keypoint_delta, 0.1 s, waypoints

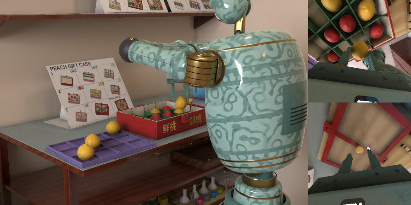R 190 425 2141, 0 100 0, 100 0 -2, 46. L 116 392 1771, 5 100 -6, 100 -5 2, 49. Base. Camera 523, 0 22 97, 100 0 0

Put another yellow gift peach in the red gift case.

R500500500500500499500500500 L500519498495501503504501503 B500500500
